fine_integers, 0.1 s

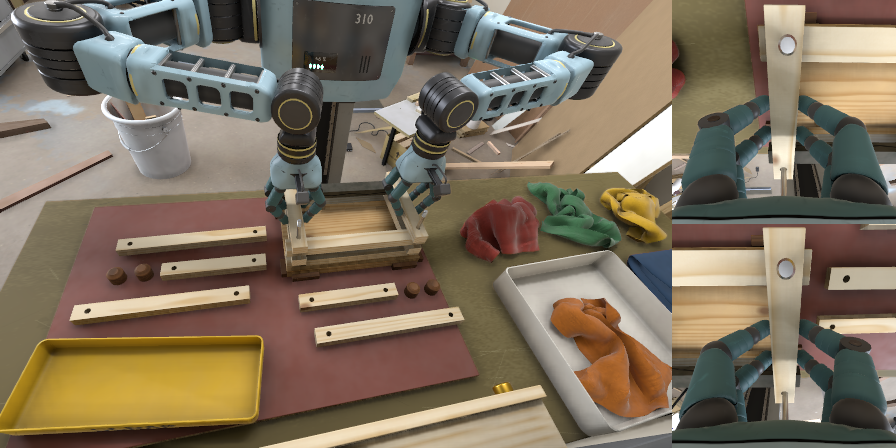R 384 -115 103, 0 0 -100, 3 -100 0, 21, tips 18 -18 130, 19 19 130, -19 19 131, -19 -18 130. L 379 112 103, 0 0 -100, 2 -100 0, 21, tips 19 18 131, 19 -19 131, -19 -19 131, -19 19 131. Base. Camera 790 -162 551, -62 20 -76, 17 98 12
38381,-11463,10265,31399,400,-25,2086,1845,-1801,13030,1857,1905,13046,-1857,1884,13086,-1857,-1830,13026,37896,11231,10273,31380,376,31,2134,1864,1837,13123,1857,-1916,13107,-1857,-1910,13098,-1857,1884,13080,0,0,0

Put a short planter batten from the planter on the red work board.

38388,-11441,10288,31397,393,-20,586,1845,-577,12613,1857,25,12253,-1857,-111,12231,-1857,-10,12311,37893,11262,10274,31377,391,34,540,1864,321,12495,1857,197,12187,-1857,136,12270,-1857,-119,12244,8,-5,1
